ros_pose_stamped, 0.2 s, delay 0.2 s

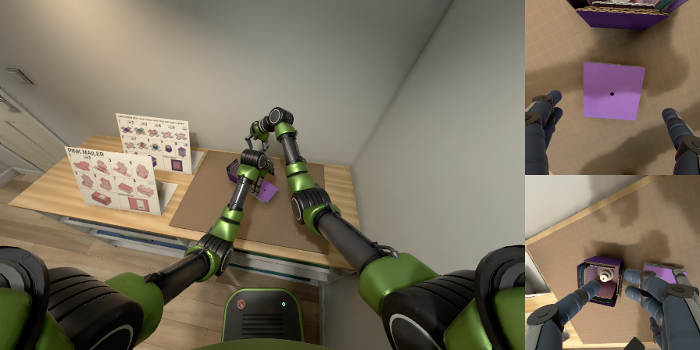R 745 33 208, 9 19 -98, -42 -88 -21, 30, tips 0 -24 145, 12 23 147, -12 23 147. L 617 -10 104, 0 0 -100, 79 -62 0, 126, tips 0 72 145, 12 -71 147, -12 -71 147. Base. Head 0 52. Camera 111 0 807, 62 0 -79, 0 -100 0
right_pose: {position: {x: 0.7447, y: 0.0326, z: 0.2079}, orientation: {x: -0.970, y: 0.221, z: -0.023, w: 0.103}}
right_gripper: {position: 0.0299}
right_thumb: {thumb_x: 0.0000, thumb_y: -0.0242, thumb_z: 0.1453}
right_index: {index_x: 0.0115, index_y: 0.0228, index_z: 0.1468}
right_middle: {middle_x: -0.0115, middle_y: 0.0228, middle_z: 0.1467}
left_pose: {position: {x: 0.6175, y: -0.0100, z: 0.1038}, orientation: {x: 0.900, y: 0.437, z: 0.001, w: 0.002}}
left_gripper: {position: 0.1260}
left_thumb: {thumb_x: 0.0000, thumb_y: 0.0724, thumb_z: 0.1455}
left_index: {index_x: 0.0115, index_y: -0.0707, index_z: 0.1471}
left_middle: {middle_x: -0.0115, middle_y: -0.0708, middle_z: 0.1470}
base: {forward: 0.0000, left: 0.0000, turn_left: 0.000}
head: {pan: -0.002, tilt: 0.902}

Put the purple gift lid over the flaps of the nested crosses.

right_pose: {position: {x: 0.7446, y: 0.0324, z: 0.2079}, orientation: {x: -0.969, y: 0.221, z: -0.023, w: 0.103}}
right_gripper: {position: 0.0295}
right_thumb: {thumb_x: 0.0000, thumb_y: -0.0243, thumb_z: 0.1452}
right_index: {index_x: 0.0115, index_y: 0.0226, index_z: 0.1467}
right_middle: {middle_x: -0.0115, middle_y: 0.0230, middle_z: 0.1470}
left_pose: {position: {x: 0.6166, y: -0.0114, z: 0.0831}, orientation: {x: 0.900, y: 0.437, z: 0.001, w: 0.002}}
left_gripper: {position: 0.1258}
left_thumb: {thumb_x: 0.0000, thumb_y: 0.0723, thumb_z: 0.1455}
left_index: {index_x: 0.0115, index_y: -0.0706, index_z: 0.1472}
left_middle: {middle_x: -0.0115, middle_y: -0.0707, middle_z: 0.1471}
